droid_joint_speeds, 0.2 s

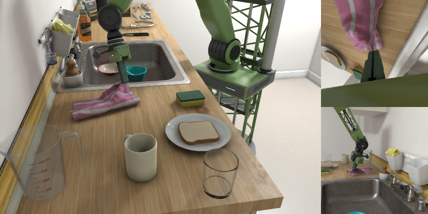R joints 7 27 116 38 41 -23, 750 10 961, 10 39 -91, -22 -89 -40, 2. Torso joints 549. Camera 1355 790 1432, -62 -60 -51, -70 71 0

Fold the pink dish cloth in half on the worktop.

[-0.08, 0.09, -0.10, 0.01, -0.02, 0.07, 1.00, 0.000]
